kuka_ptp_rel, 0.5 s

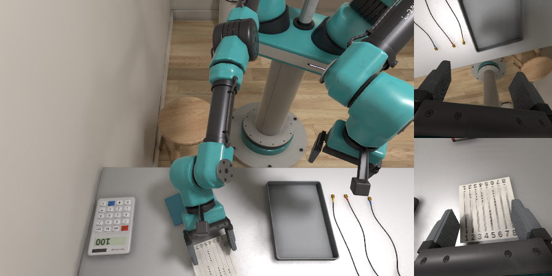R joints -12 85 24 25 32 124, 946 43 32, 58 58 -57, 71 -70 0, 84. L joints -10 41 86 -23 59 23, 696 219 193, 0 0 -100, 0 -100 0, 94. Camera 1072 81 712, -50 -23 -84, -44 90 1

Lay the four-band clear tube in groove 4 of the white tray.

R: PTP_REL {A1 -0.01, A2 -1.31, A3 2.16, A4 0.56, A5 -0.78, A6 -0.66}
R: GRIP(94.0)
